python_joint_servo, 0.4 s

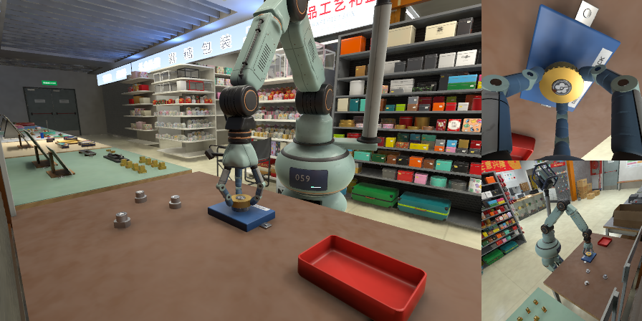R joints 14 33 108 4 32 -167, 443 -118 51, 0 0 -100, -87 50 0, 51, tips 0 -33 146, 29 16 146, -29 17 146. Torso joints 274. Base. Camera 1007 132 280, -90 -39 -20, -40 92 -1
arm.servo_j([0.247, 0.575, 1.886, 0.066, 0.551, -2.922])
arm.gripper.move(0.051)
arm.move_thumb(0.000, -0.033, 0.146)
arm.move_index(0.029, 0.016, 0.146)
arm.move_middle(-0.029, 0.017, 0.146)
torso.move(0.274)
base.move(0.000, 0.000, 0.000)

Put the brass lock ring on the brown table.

arm.servo_j([0.248, 0.562, 1.889, 0.065, 0.560, -2.921])
arm.gripper.move(0.035)
arm.move_thumb(0.000, -0.008, 0.136)
arm.move_index(-0.003, -0.002, 0.129)
arm.move_middle(0.003, -0.003, 0.128)
